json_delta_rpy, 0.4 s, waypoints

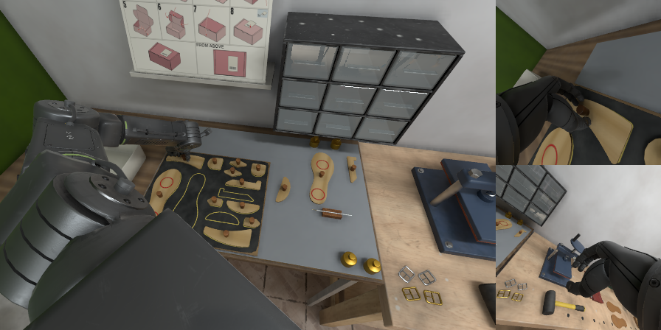R 399 -339 367, 33 9 -94, 91 24 34, 26, tips 13 20 104, 20 58 105, 5 59 104, -9 34 55, -18 33 50. L 369 583 43, 0 0 -100, 3 -100 0, 30, tips 13 -18 105, 20 -61 106, 5 -61 106, -8 -34 53, -18 -33 47. Base. Head 40 52. Camera 109 49 686, 47 40 -79, 64 -77 0

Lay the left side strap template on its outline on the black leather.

{"right": {"position": {"x": 0.0, "y": 0.0, "z": -0.1}, "grip": 0.36, "thumb": {"thumb_x": -0.7, "thumb_y": -1.2, "thumb_z": 0.4}, "index": {"index_x": 0.0, "index_y": 2.1, "index_z": 0.8}, "middle": {"middle_x": 0.0, "middle_y": 1.2, "middle_z": 0.7}, "ring": {"ring_x": 0.0, "ring_y": -0.1, "ring_z": 0.6}, "little": {"little_x": 0.1, "little_y": 0.0, "little_z": 0.4}}, "left": {"position": {"x": -0.2, "y": 0.4, "z": 3.3}, "thumb": {"thumb_x": 0.2, "thumb_y": -0.2, "thumb_z": 0.0}, "index": {"index_x": -0.1, "index_y": -0.6, "index_z": -0.2}, "middle": {"middle_x": 0.3, "middle_y": -0.2, "middle_z": 0.0}, "ring": {"ring_x": 0.0, "ring_y": 0.1, "ring_z": 2.6}, "little": {"little_x": 0.4, "little_y": -0.2, "little_z": 1.1}}}
